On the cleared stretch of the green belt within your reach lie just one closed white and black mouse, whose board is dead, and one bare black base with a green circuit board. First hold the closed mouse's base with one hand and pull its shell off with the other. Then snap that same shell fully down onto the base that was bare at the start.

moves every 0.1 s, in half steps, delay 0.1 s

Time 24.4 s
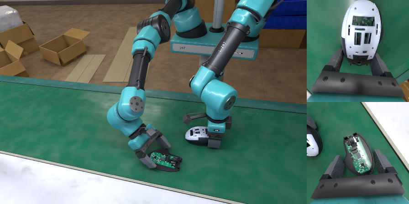C542 R494664353560569460444500417081 L542665371500600500521500598072

hold
hold
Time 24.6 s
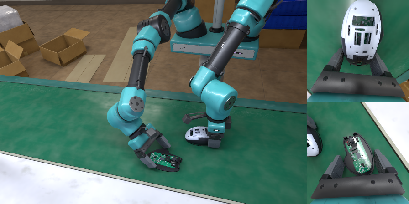C542 R494664353560569460444500417081 L542665371500600500521500598070

hold
L500500500500500500494
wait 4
R500494500 L500496500
R500488502 L500490500
R498488514500498502500 L500484500
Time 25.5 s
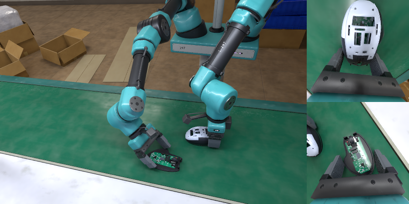C542 R494663353560569460444500417081 L542665371500600500521500598070

R496494530500496500500 L500480500
R492498547500494500500 L500474500
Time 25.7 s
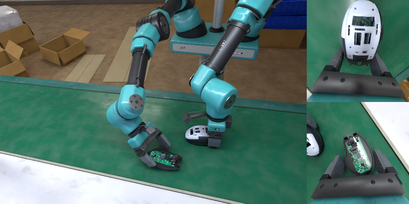C542 R494662354559570460444500417081 L542663371500600500521500598070

R490498561500492500500 L500470500
R489498565500490500500 L500468500
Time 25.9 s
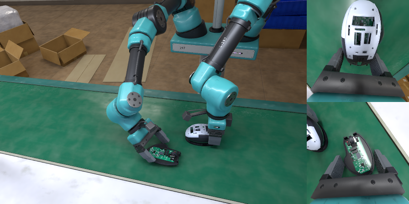C542 R493662359560569461446500416081 L542660371500600500521500598070

R489500565500490500500 L500470500
R493500554500492500500 L500482500
